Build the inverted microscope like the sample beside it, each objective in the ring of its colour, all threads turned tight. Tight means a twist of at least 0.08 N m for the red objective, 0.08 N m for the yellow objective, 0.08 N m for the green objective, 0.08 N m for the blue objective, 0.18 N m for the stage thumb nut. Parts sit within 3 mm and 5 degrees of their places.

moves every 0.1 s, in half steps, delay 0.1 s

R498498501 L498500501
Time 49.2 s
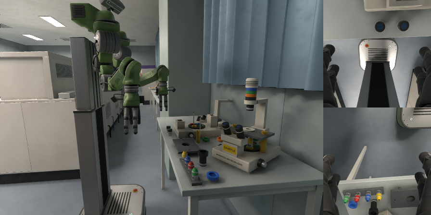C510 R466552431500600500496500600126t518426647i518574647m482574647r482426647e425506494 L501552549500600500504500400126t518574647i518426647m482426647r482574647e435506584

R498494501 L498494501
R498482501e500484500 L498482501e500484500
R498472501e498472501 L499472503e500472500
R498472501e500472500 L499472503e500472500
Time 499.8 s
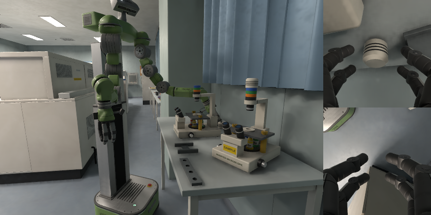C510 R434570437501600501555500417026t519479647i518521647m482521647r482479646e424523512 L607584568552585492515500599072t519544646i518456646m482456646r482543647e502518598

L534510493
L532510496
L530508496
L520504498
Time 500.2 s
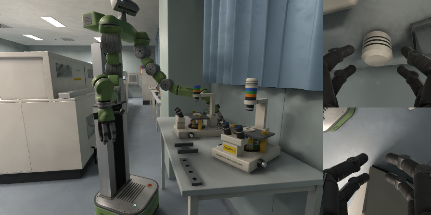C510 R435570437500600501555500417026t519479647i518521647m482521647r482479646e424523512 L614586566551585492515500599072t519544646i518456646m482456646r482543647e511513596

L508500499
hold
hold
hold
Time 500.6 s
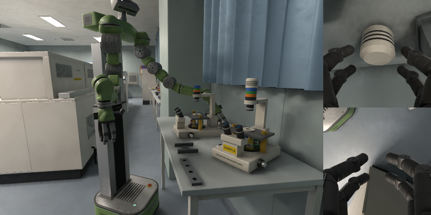C510 R434570437500600501555500417026t519479647i518521647m482521647r482479646e424523512 L617587566552585492515500599072t519544646i518456646m482456646r482543647e515509594

Lt500495500i500505500m500505500r500495500
hold
L499498503t500495500i500505500m500505500r500495500
Lt500495500i500505500m500505500r500495500
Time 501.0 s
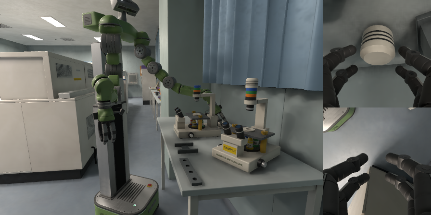C510 R434570437500600501555500417026t519479647i518521647m482521647r482479646e424523512 L617587566552585492515500599064t519540646i518460646m482460646r482540647e515509594

Lt500495500i500505500m500505500r500495500
Lt500495500i500505500m500505500r500495500
Lt500495500i500505500m500505500r500495500
Lt500495500i500505500m500505500r500495500
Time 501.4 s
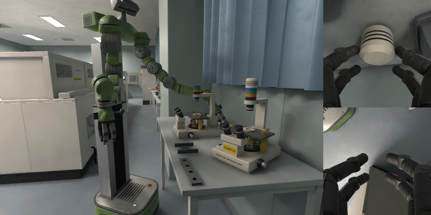C510 R434570437500600501555500417026t519479647i518521647m482521647r482479646e424523512 L617587566552585492515500599054t519535647i518465646m482464646r482535647e515509594

Lt500495500i500505500m500505500r500495500
Lt499500500i500499500m500504500r500495500
Lm500504500r500495500
Lt500501500m500504500r500494500
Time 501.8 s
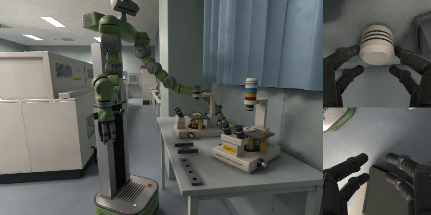C510 R434570437500600501555500417026t519479647i518521647m482521647r482479646e424523512 L617587566552585492515500599050t518532647i518466647m482470646r482529647e515509594

Lm500504500r500494500
Lm500504500r500494500
Lm500504500r500494500
Lm500504500r500494500
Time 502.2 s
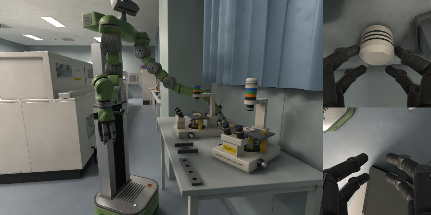C510 R434570437500600501555500417026t519479647i518521647m482521647r482479646e424523512 L617587566552585492515500599051t519533647i518466647m482475646r482522647e515509594

Lm500504500r500494500
Lm500504500r500494500
Lm500504501r500494500
Lm500504501r500494500
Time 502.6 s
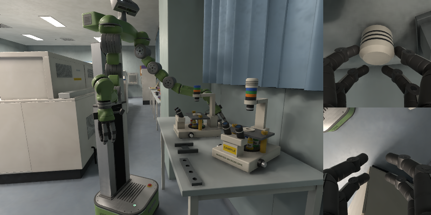C510 R434570437500600501555500417026t519479647i518521647m482521647r482479646e424523512 L617587566552585492515500599051t519533647i518466647m482479646r482515647e515509594

Lm500505500r500494500
Lm500506500r500494500
Lm500506500r500494500
Lm500506500
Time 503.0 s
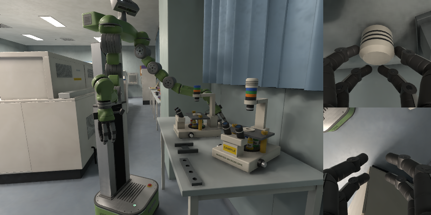C510 R434570437500600501555500417026t519479647i518521647m482521647r482479646e424523512 L617587566552585492515500599051t519533647i518466647m482484647r482509647e515509594

Lm500506500
Lm500506500
Lm500506500r500499500
Lt500496499i500506499m500506497r500494497
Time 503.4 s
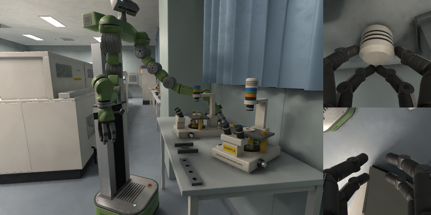C510 R434570437500600501555500417026t519479647i518521647m482521647r482479646e424523512 L617587566552585492515500599051t519533647i518466647m482491647r482505647e515509594

Lt500487497i500518496m500516491r500482491
Lt500499500i500500501m500504499r500498499
Lt500493498i500510498m500512495r500488494
Lt500485496i500522494m500523488r500478488
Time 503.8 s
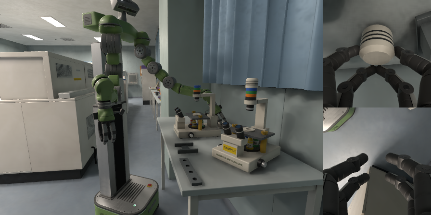C510 R434570437500600501555500417026t519479647i518521647m482521647r482479646e424523512 L617587566552585492515500599049t519531647i518467647m482492647r482505647e515509594

Lt500478493i500531489m500530481r500470481
Li500530490m500529482
Lm500530482
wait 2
L498474501
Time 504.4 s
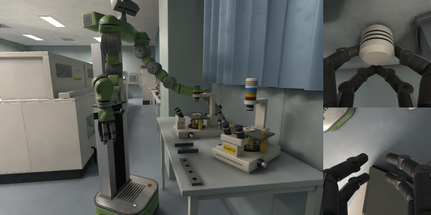C510 R434570437500600501555500417026t519479647i518521647m482521647r482479646e424523512 L617587566552585492515500599045t519530646i518469646m482494646r482504646e515509594

L496446499500498500500
L491412497500494500500
L483390493500492500500
L480376490502488499500
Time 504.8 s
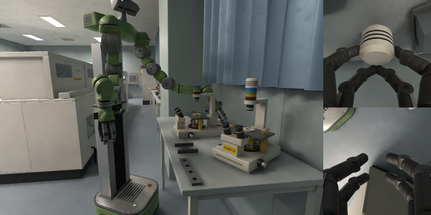C510 R435570437500600501555500417026t519479647i518521647m482521647r482479646e424523512 L616580566552585493514500599045t519530646i518469646m482494646r482504646e511512595

L475374489503486501500
L472374486503484501500
L470376485501482502500
L465378484501482502500
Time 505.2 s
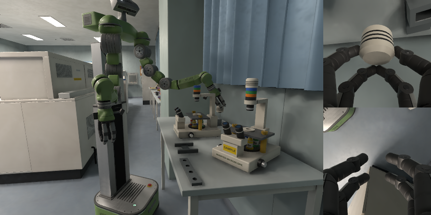C510 R434570437500600501555500417026t519479647i518521647m482521647r482479646e424523512 L611551563552585499504499600045t519530646i518469646m482494646r482504646e508511593

L461380483503480501500
L451382480503480501500
L443384474500480500500
L436392473500480500500e498468463
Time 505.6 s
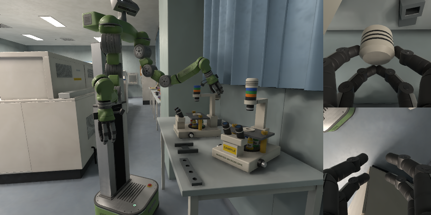C510 R435570437500600501555500417026t519479647i518521647m482521647r482479646e424523512 L604530560552585506492498600045t519530646i518469646m482494646r482504646e509506588

L431398470500480500500e499466458
Re500500500 L425400466500480500500e488456458
L422404462499482498500
L413418459499484498500
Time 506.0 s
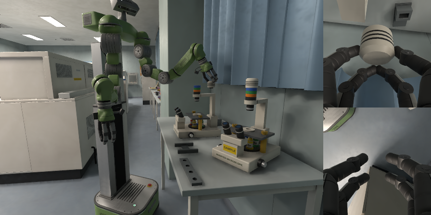C510 R434570437500600501555500417026t519479647i518521647m482521647r482479646e424523512 L589505553551585513477499597045t519530646i518469646m482494646r482504646e507499580

R499500503 L406436457500484500500
L403470456500486500500
L410506458500490500500
L439532474500494500500
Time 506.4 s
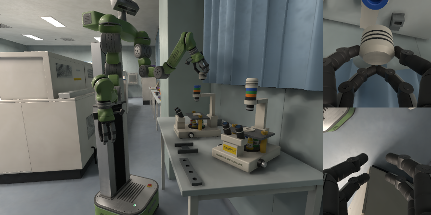C510 R434570437500600501555500417026t519479647i518521647m482521647r482479646e424523512 L570492544551584518467500594045t519530646i518469646m482494646r482504646e497490575

L470538491
L492526501
hold
hold
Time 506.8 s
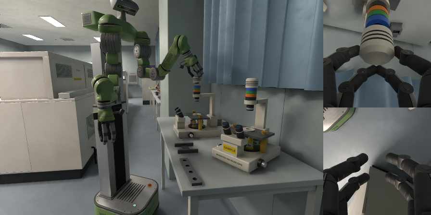C510 R434570437501600501555500417026t519479647i518521647m482521647r482479646e424524512 L562498540551584519464500593045t519530646i518469646m482494646r482504646e491493575

hold
hold
hold
hold
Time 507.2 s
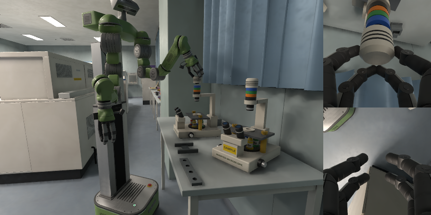C510 R434570437500600501555500417026t519479647i518521647m482521647r482479646e424524512 L562499540551584519464500593045t519530646i518469646m482494646r482504646e491493575

L497498505
hold
hold
hold
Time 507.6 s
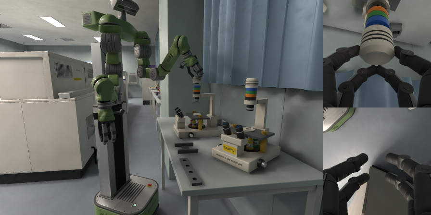C510 R435570437500600501555500417026t519479647i518521647m482521647r482479646e424524512 L562499540550584519464500593045t519530646i518469646m482494646r482504646e491493575

L499500503
L501504504
L502508506501500502500
L502510506
L499510504e499504504
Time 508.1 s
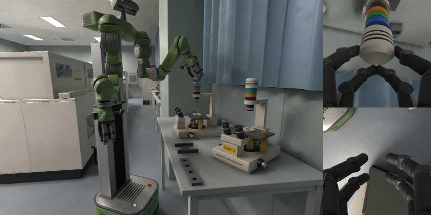C510 R434570437501600501555500417026t519479647i518521647m482521647r482479646e424524512 L562500540550584520464499593045t519530646i518469646m482494646r482504646e492494575

L499510504e499504504
L497510503e499504504
L497510503e499506503
L499510503e499506503
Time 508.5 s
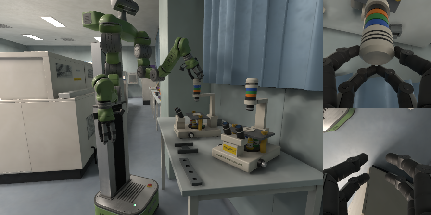C510 R434570437500600501555500417026t519479647i518521647m482521647r482479646e424523512 L562502540550584520464499593045t519530646i518469646m482494646r482504646e491495576

Le501504502
hold
L499498503
hold
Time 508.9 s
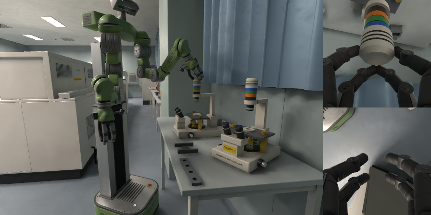C510 R434570437501600501555500417026t519479647i518521647m482521647r482479646e424523512 L562503540550584520464499593045t519530646i518469646m482494646r482504646e491495576

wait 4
Lt500487497i500519496m500519491r500481490
L499498504t500498500i500503500m500503499r500497499
Lt500501500i500499500m500499500r500501500
Lt500501500i500499500r500501500e499494503
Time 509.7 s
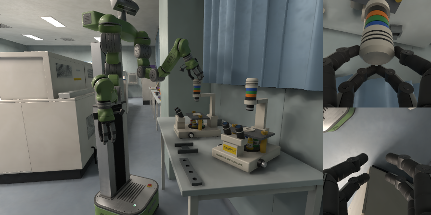C510 R434570437501600501555500417026t519479647i518521647m482521647r482479646e424523512 L562503540550584520464499593047t519531646i518468646m482493647r482504647e491495576

L499498503t500502499i500499499m500499499r500501499
L499494503t500502500i500498500m500498500r500502500
L497478503t500507500i500493500m500490500r500510500
L497456505t500512501i500488501m500479500r500521500
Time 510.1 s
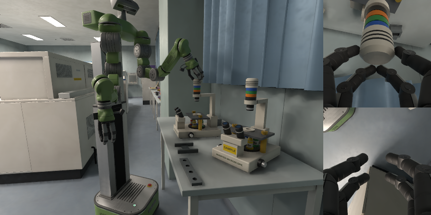C510 R434570437500600501555500417026t519479647i518521647m482521647r482479646e424523512 L562503540550584520464499593051t519533646i518466646m482491647r482507647e491494577

L492442515t500516501i500484501m500470500r500530500
L483440533t500511500i500489500m500474500r500528500
L462472569t500504500i500495500
Re500502500 L441510597498500501500t500498499i500501499e436508586
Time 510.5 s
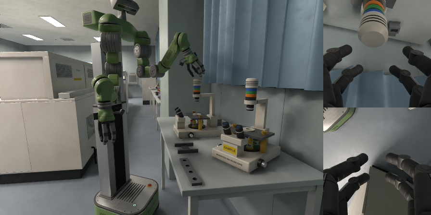C510 R435570437500600501555500417026t519479647i518521647m482521647r482479646e424523512 L561493543550584520465499593082t519549647i518451647m482464647r482534647e490486578

L421542600t500496500i500503500e420534596
Re501504497 L407560581t500496500i500504500e419550586
L401576550t500496500i500504500
L404580523503498501500i500504500
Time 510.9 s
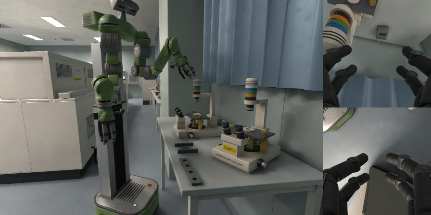C510 R434570437501600501555500417026t519479647i518521647m482521647r482479646e424524512 L548497559550585518465501594078t519547647i518452647m482457647r482542647e475493596

L422568511i500503500
L442548511
L470526510
hold
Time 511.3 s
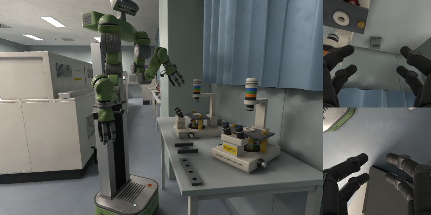C510 R434570437501600501555500417026t519479647i518521647m482521647r482479646e424524512 L529512564551584519465500594071t519543646i518456647m482457647r482542647e464502608

hold
L499500503
hold
hold
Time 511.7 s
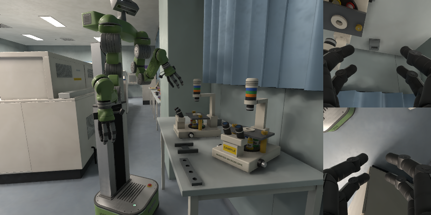C510 R434570437501600501555500417026t519479647i518521647m482521647r482479646e424524512 L528513565550585519464500593071t519543646i518457647m482457647r482542647e463502608

hold
hold
hold
hold
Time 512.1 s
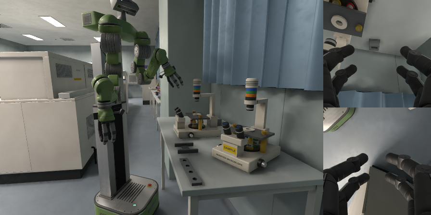C510 R434570437501600501555500417026t519479647i518521647m482521647r482479646e424524512 L528513565550585519464500593071t519543646i518457647m482457647r482542647e463502608

hold
hold
hold
hold
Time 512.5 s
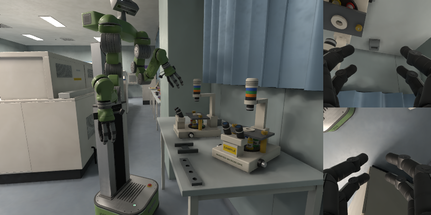C510 R434570437501600501555500417026t519479647i518521647m482521647r482479646e424524512 L528513565550585519464500593071t519543646i518457647m482457647r482542647e463502608

done
